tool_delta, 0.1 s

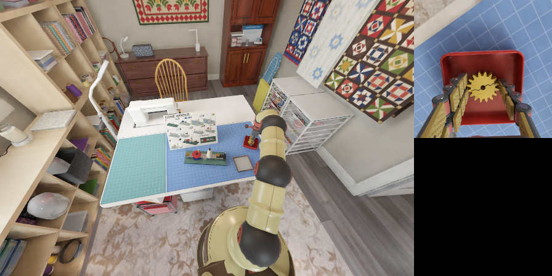R 391 958 749, 0 100 0, -33 0 -94, 51. Camera 988, 0 77 64, 100 0 0

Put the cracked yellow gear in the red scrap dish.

R501500503500500500491
